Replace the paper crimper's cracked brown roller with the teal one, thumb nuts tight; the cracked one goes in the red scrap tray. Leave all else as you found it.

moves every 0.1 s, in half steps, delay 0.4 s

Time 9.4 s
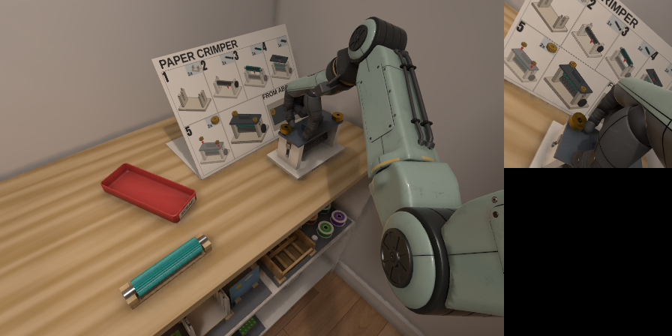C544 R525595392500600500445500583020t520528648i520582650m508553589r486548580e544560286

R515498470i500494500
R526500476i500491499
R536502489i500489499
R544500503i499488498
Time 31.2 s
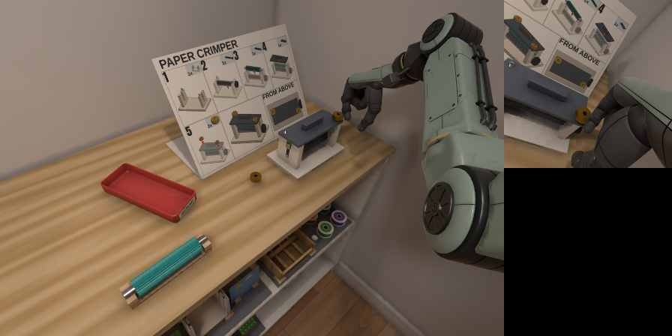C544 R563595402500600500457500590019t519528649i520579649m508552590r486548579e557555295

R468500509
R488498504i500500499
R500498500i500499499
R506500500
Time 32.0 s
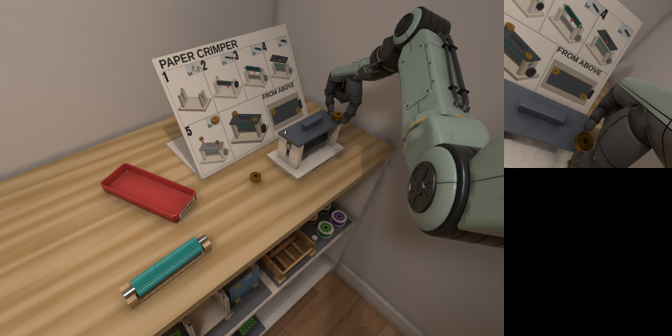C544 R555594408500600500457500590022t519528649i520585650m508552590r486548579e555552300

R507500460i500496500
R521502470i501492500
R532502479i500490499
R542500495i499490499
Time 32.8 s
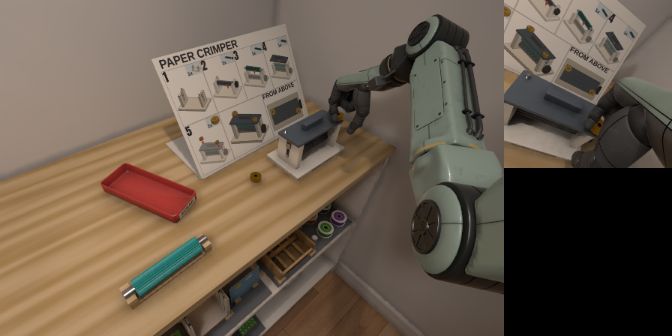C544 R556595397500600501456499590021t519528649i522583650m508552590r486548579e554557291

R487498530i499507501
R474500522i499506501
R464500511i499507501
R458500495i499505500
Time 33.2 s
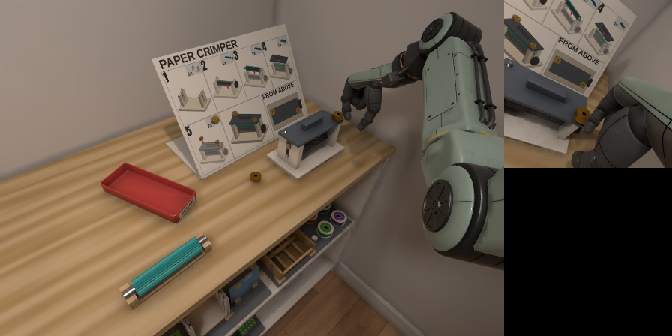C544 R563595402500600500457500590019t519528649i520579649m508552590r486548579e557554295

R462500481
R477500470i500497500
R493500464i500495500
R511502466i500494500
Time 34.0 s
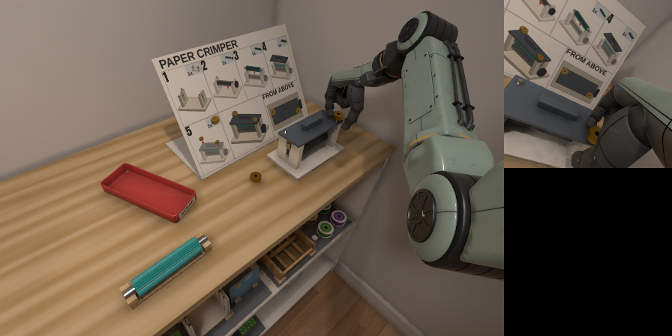C544 R553594401500600501457499590026t519528649i519592651m508552590r486548579e553556294

R538500527i498500500
R513502532i498503501
R493500532i499505501
R482498526
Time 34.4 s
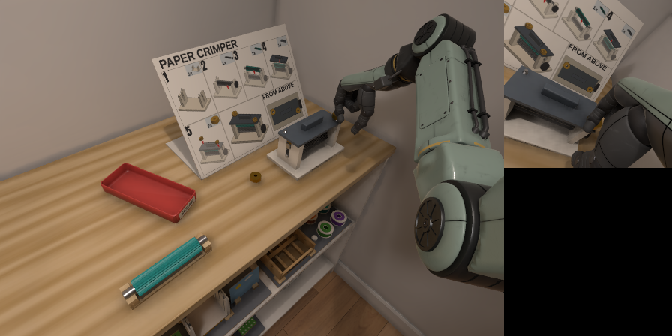C544 R559594398500600501456499590018t519528649i521578649m508552590r486548579e555557291

R472498519i499506501
R462500507
R458500491i500503500
R466500475
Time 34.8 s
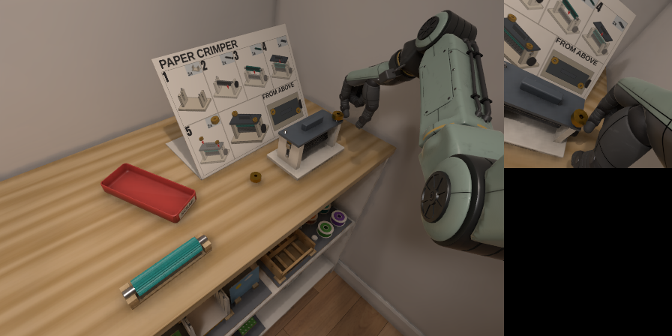C544 R562595405500600500457500590019t519528649i520580649m508552590r486548579e558553297

R479500466i500497499
R499500464i500494499
R515500466i500492499
R528500475i500490499
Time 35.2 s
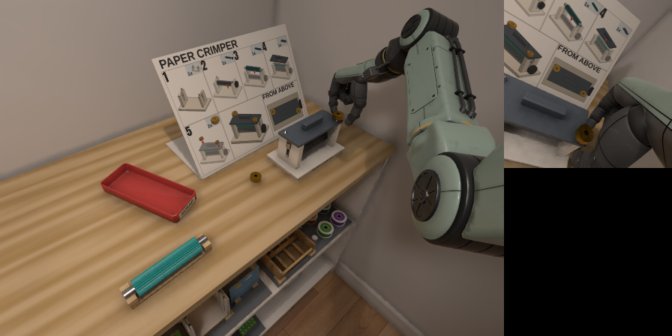C544 R555594406500600500458500591024t519528649i519589651m508552590r486548579e555553298

R540500487i500489499
R548500503i499491499
R546500519i498497499
R527502531
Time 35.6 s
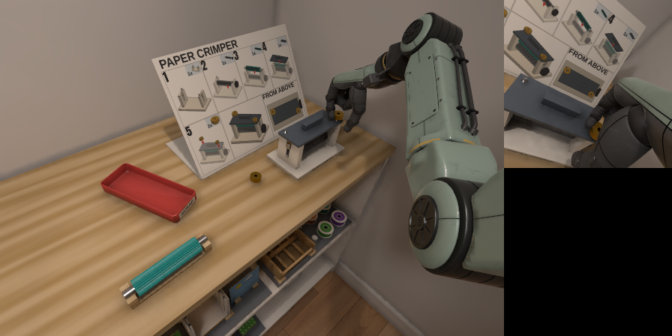C544 R554594399500600501456499590024t519528649i520590650m508552590r486548579e553557292

R507502534i499503501
R489498530i499505501
R476498524i499505501
R462498521
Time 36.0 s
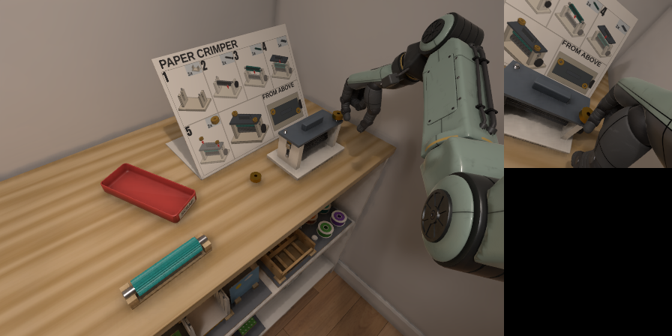C544 R563594400500600500457499590019t519528649i520579649m508552590r486548579e557556293

R454500519i499504500
R466500511i500501500
hold
Ri500499500
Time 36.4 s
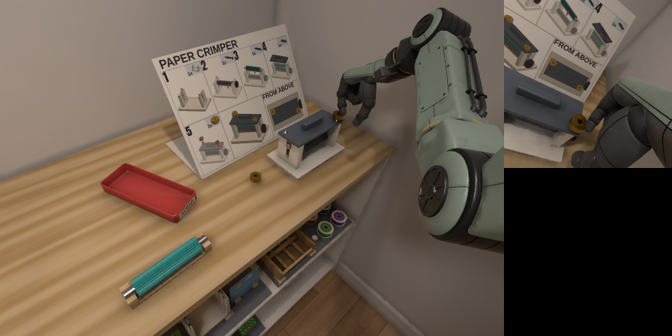C544 R561594406500600500458500591021t519528649i520583650m508552590r486548579e557552299

R506500498i500499500
R504500496
R494500478
R489500460
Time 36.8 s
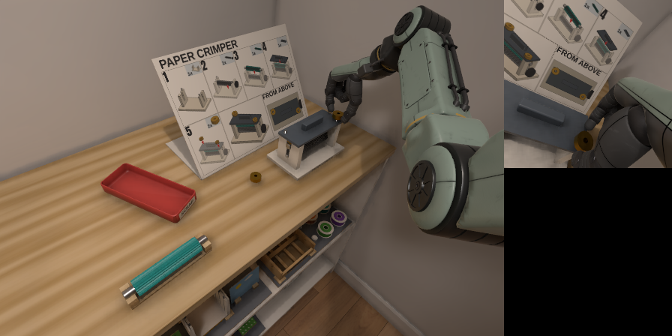C544 R554594409500600500457500590022t519528649i520585650m508552590r486548579e555552300

R495500456
R505502460i500495499
R521502468i500491499
R534502479i500490499
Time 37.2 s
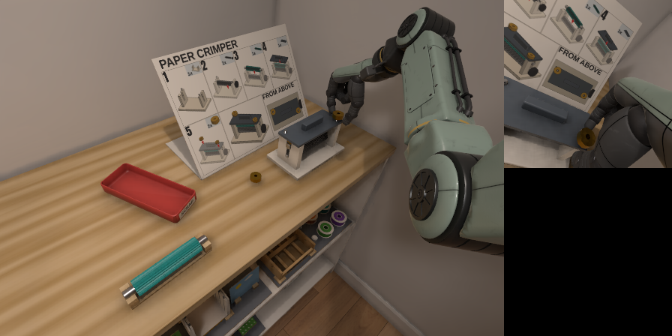C544 R554594406500600501457500590023t519528649i519587650m508552590r486548579e554553298

R542500497498502500500i499490499
R546500511
R532500523
R517500530i499502500
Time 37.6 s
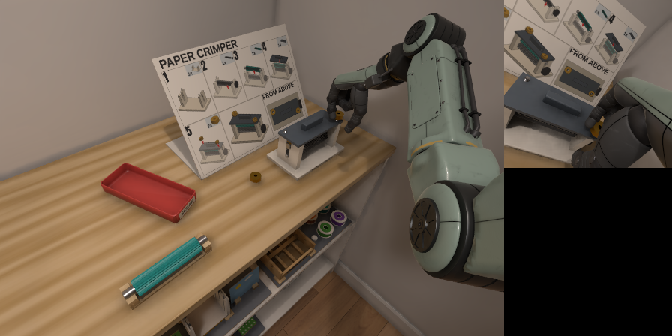C544 R555594398500600501456499590023t519528649i521588651m508552590r486548579e554557291

R499500532i499504500
R485498530i499504500
R476498522i499504500
R466500509i499504500
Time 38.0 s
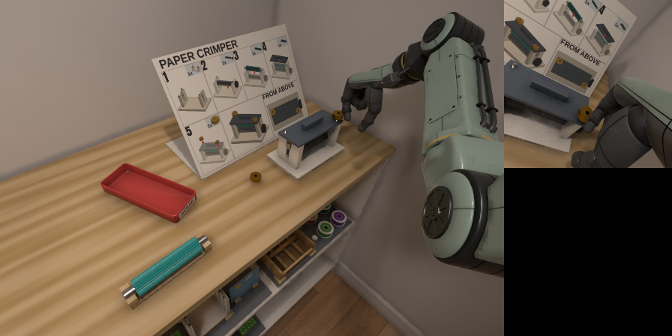C544 R563594400499600500457500590019t519528649i520580650m508552590r486548579e557555294

R462502493
R464502481
R479500470i500496500
R495500464i501494500
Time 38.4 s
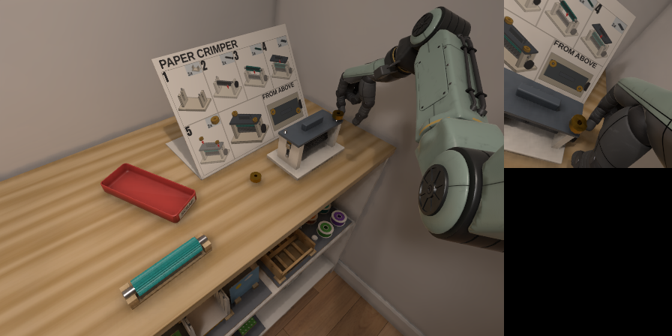C544 R560594406500600500458500591022t519528649i519586650m508552590r486548579e557552299

R511502466i501493500
R525502472i500491499
R536502485i499492499
R544500499
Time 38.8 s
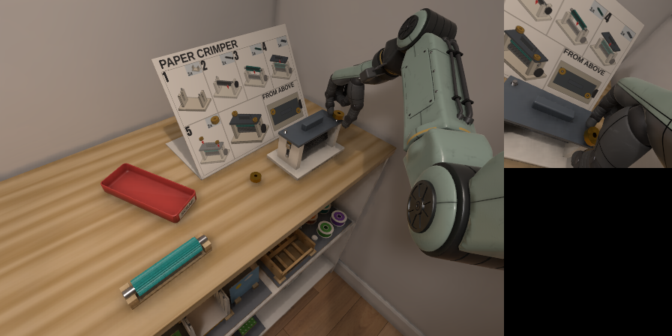C544 R553594402500600500457500590025t519528649i519591650m508552590r486548579e554554296

R536500515
R526500524i499503500
R509500530i499504500
R497500532i499504500
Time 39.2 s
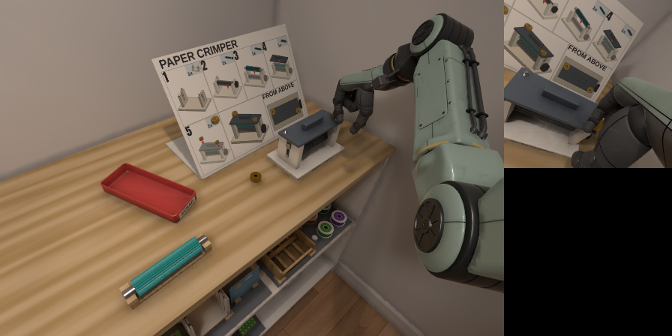C544 R558594397500600500457500590019t519528649i521579649m508552590r486548579e555557291

R484500526i499505501
R472498519
R464500515i499503501
R462500513
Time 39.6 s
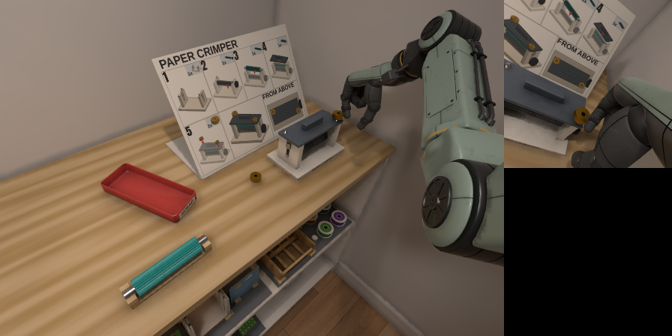C544 R563594403500600500457500590020t519528649i520581649m508552590r486548579e558554296

R478500508i500499500
Ri500498499
R502500500
hold
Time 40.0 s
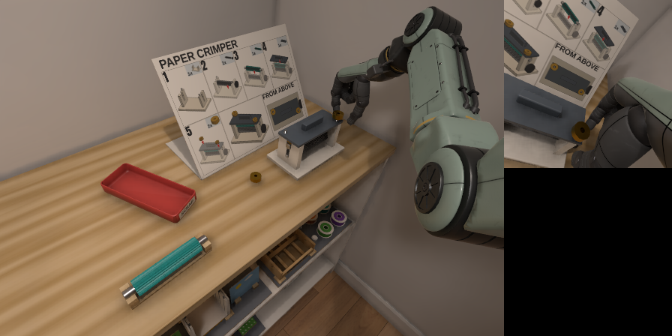C544 R557594408500600499457500590022t519528649i519586651m508552590r486548579e556552300

Rt500502500i500498500
Rt500505500i500496500
hold
Rt500505500i501495500
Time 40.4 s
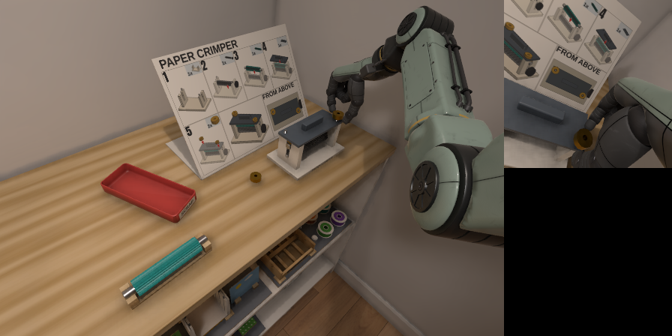C544 R555594408500600500457500590022t519528649i520584650m508552590r486548579e555552300

Rt500504500i501495500
Rt500504500i500499500
Rt500504500i500501500
Rt500503499i500495499m500500499
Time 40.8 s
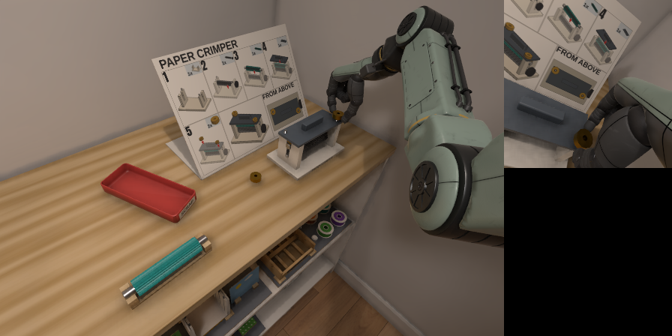C544 R555594408500600500457500590016t520532649i520581650m508552590r486548579e555552300

R500500500t500506498i501490498m500500497r500501497
Rt501509497i502486497m500500496r500500496
R500500500500498500500t501510497m500500496
R500498500500484500500t501511497m500500496r500500497
R498498502500470500500m500500496r500500497
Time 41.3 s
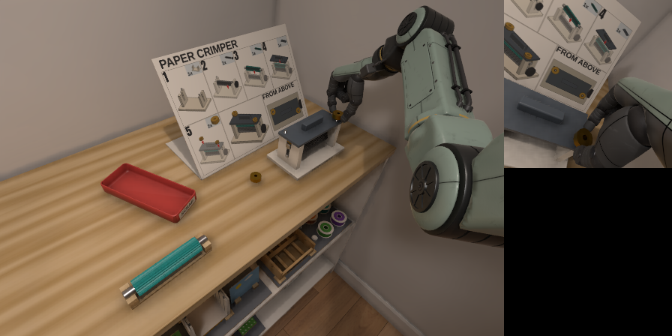C544 R555594408500600500457500590012t520535649i520581650m508552590r486548579e555552300

R498500502500460500500m500500496r500500497
R500500502500454500500m500500496r500501497
R500500500500452500500m500500496r500501497
R500500500500452500500
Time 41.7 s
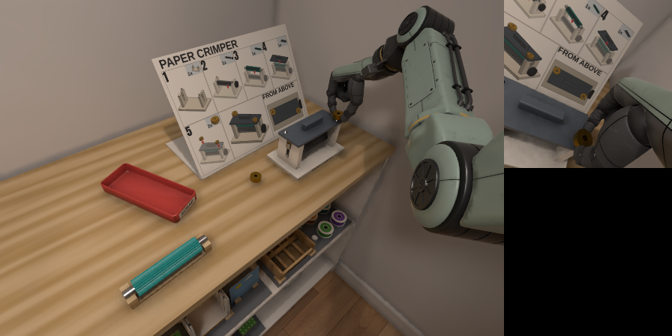C544 R555594408500600500453500588011t520536648i521579650m508552585r486548575e556551301

R500500500500452502500m500500497r500501497
R498496498498456502500
R496476494498474500500m500501498r500501498
R490458486
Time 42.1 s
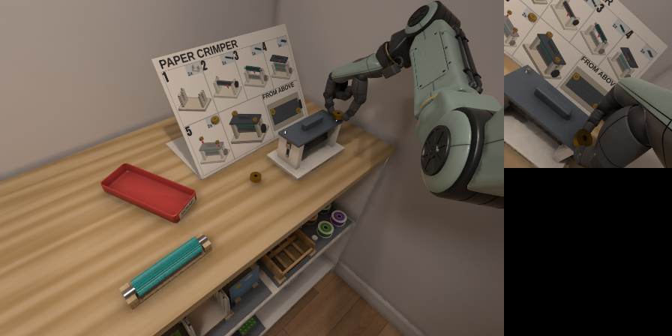C544 R555594409500600500426500567011t520535648i521579650m508553580r486549571e559544309

R477462464
R463476445
R455490433
R447498423
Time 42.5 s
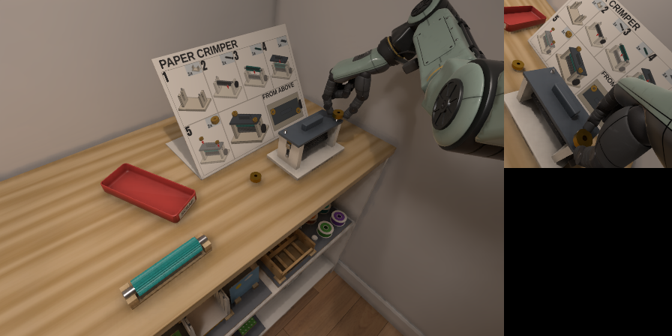C544 R555592408500600500409500542011t519536648i521579650m508553577r486551568e562536317

R442506417
R440512417
R435518421
R433524425
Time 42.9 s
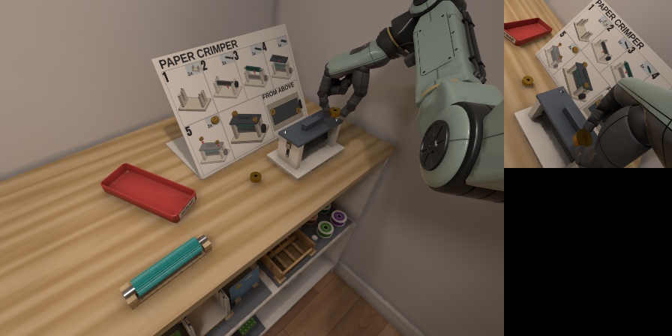C544 R548586397500600501409500542012t520536648i521579650m508554576r486551568e558546307

R431532433
R429542439
R433554449
R441568457
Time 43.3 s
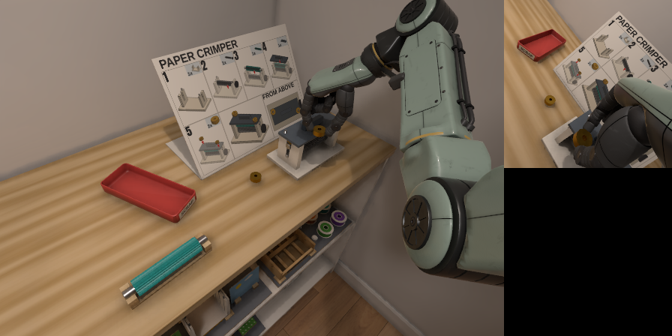C544 R534588379500600501409500542012t520536648i521579650m508554576r486551568e551558290

R457578469
R472584481
R486576490
R496560498
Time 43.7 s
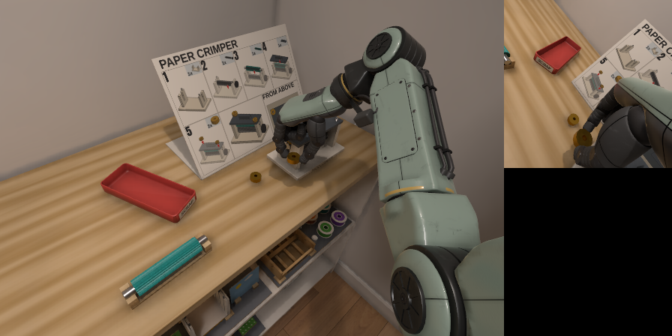C544 R519598366500600500409500542012t520536648i521579650m508554576r486551568e545564275

R500538500
hold
R500500500502500500500
hold
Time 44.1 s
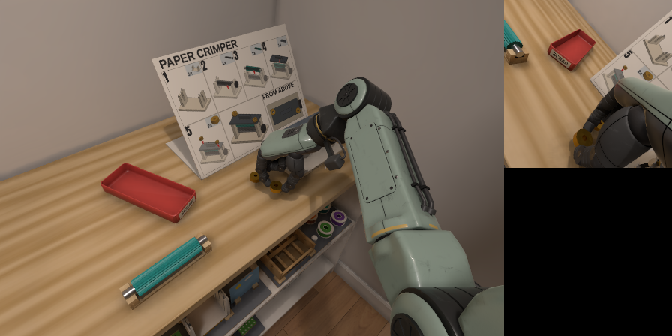C544 R512615361500600499409501542012t520536648i521579650m508554576r486551568e543566267

hold
Rt501505499i501494499
R502498500t499500500i500499500
R500496500t500499500i500501500
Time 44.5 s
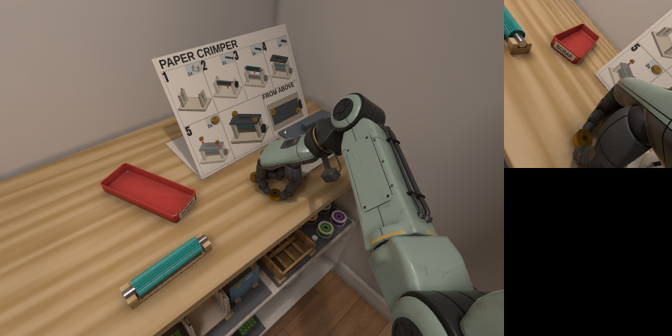C544 R512620361500600500409500542012t520536648i521579650m508554576r486551568e543566267

R500492500
R500474500t500499500i500501500
R502452502500502500500i500501500
R508430512500512500500t500495500i499505500m500499503r500499503
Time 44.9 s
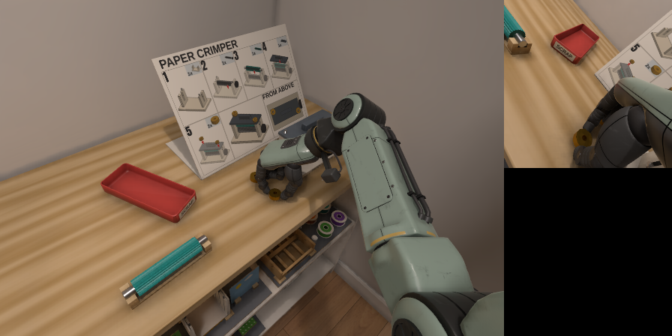C544 R512620361500600500409500542013t520534648i521579650m508554576r486551568e543566267

R518420526500520500500t500494500m500500507r500499506
R527424545498524500500m500500507r500497508
R537434561498526500500m500500507r500499507
R545446573500526500500m500500503r500499505
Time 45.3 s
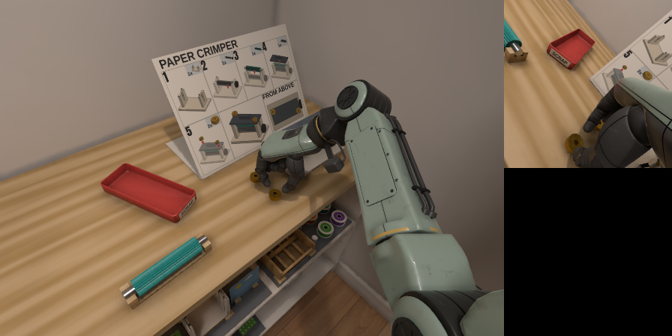C544 R512612361500600500410500544015t519533648i521581650m508554576r486551568e543566267

R549456577500524500500m500500503r500500503
R551462579500524500500m500500503r500500502
R549466579500526500500
R549472577502524498500m500500503r500500501
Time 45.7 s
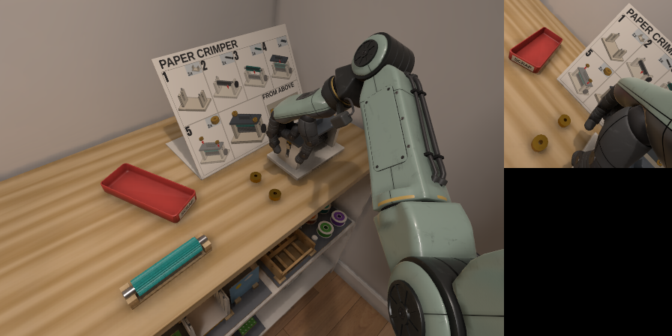C544 R519596372500600500420500560022t519528648i520585650m508553584r486548577e544564274

R545478571502522498500
R535492555502518500500m500500502
R523502538502512500500
R512504518502506498500
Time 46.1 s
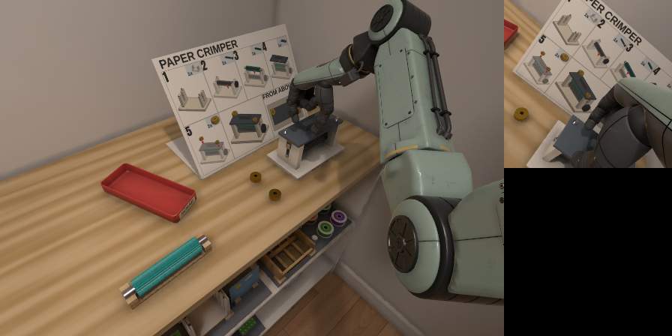C544 R530588390499600499433500574022t519528648i520585650m508553588r486548579e547559288

R502502504
hold
hold
hold
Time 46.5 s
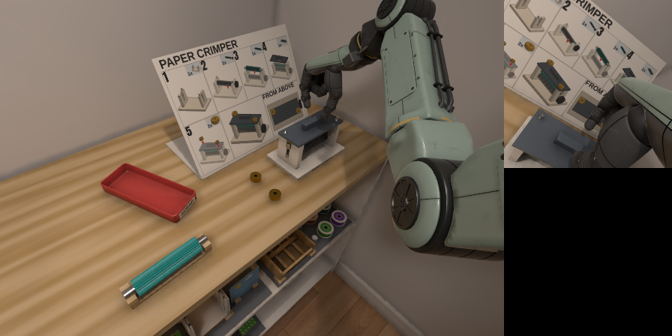C544 R537586401499600500442500581022t519528648i520585650m508552590r486548580e549554297

hold
R498510500t500503500i500496499
R496522498t500502500
R498530498t501506499i501492498m500500497r500501498
R500532500t500501500i500499500m499500500r500501500
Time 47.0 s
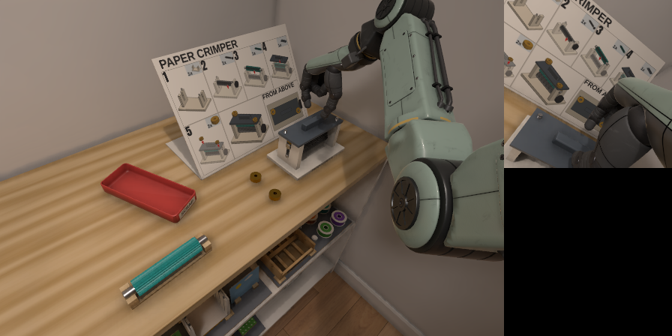C544 R537586401500600500442500582022t519528648i520585650m508552590r486548580e549554297

R500528500t500502500i500499500
R500520500t500504500i500497500m500500499r500500499
R500510500t500498501i500502501m500500501r500499501
Rt500503500i500498500m501500500r500499500
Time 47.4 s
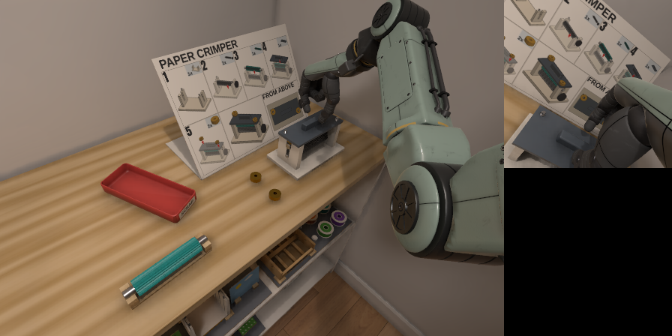C544 R537591401500600500442500582018t520530648i520581649m508552589r486548579e549555296

Rt500497501i500502501m500500502r500500501
Rt500499500
Rt500501500i499500500
Rt500506500i500495500
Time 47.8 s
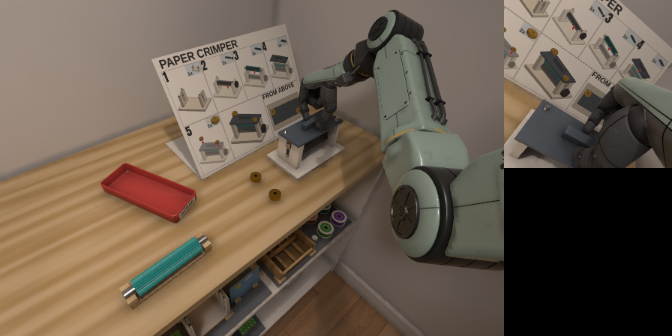C544 R537595401500600500442500582013t520534648i521579649m508552588r486549579e549555295

Rt500506500i500494500
Rt500505500
Rt500505500i501494500
Rt500504500i501494500
Rt500504500i501494500
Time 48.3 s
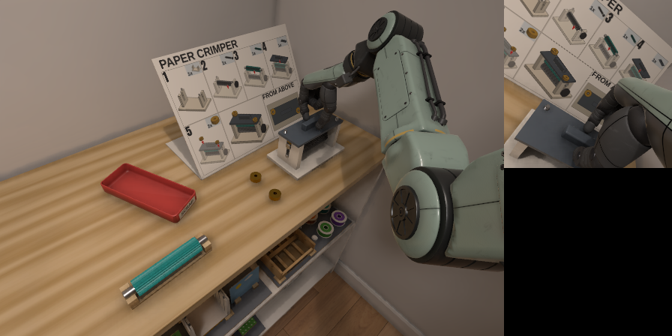C544 R537595401500600500442500582011t520535649i520579650m508552590r486549580e549555295

Rt499499500
Rt500507498i501493498m500500499r500500499
Rt501515495i502486495m500500496r500500496
R500496500t502521493i503481493
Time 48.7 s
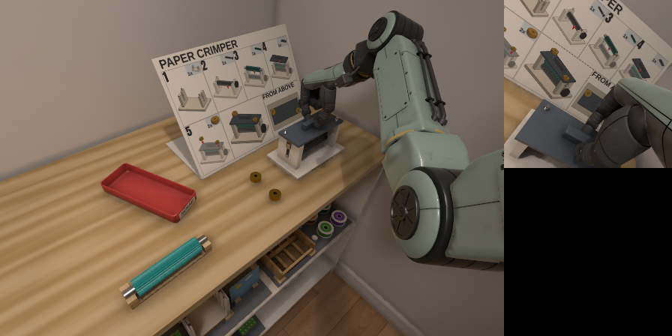C544 R537595401500600500442500582004t520539649i521572651m508552590r486549580e549555295

R500474500i503482493m500500496r500500496
R496450496i503481493m500500496r500500497
R470448475m500500496r500500497
R441460453m500500496r500501497
R421478439
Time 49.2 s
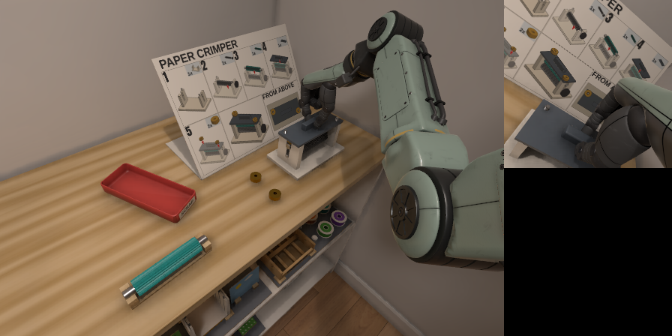C544 R537595401500600500442500582002t520541649i521570650m508552587r486549576e549555295

R415494434t502520493m500500496r500501497
R415504434
R417506434m500500497r500501497
R417506434m500501497r500501497
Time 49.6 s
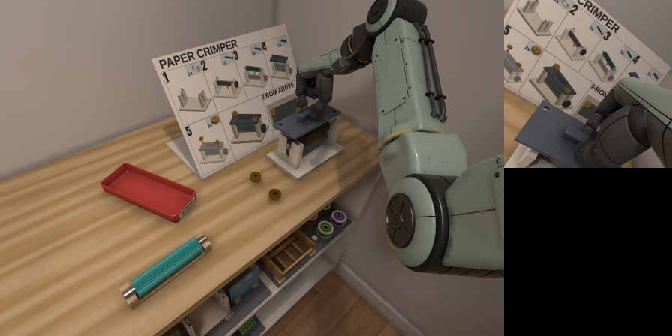C544 R530586396500600501442500582001t519541649i521570650m508553582r486549573e546557293

R415506434
R415508434
R415510434498500502500
R417510434
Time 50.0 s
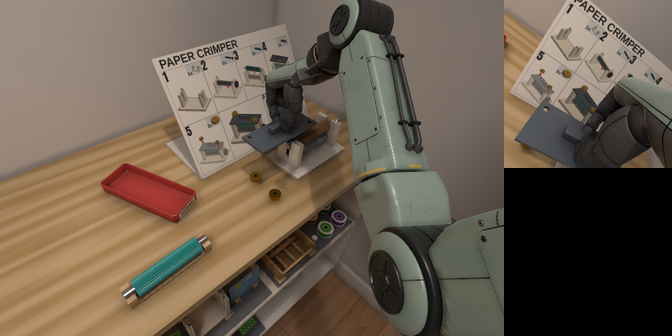C544 R512586381501600501442500582001t519541648i521570650m508553578r486550570e540562280

R417510434
R417510434
R417512434
R417512434
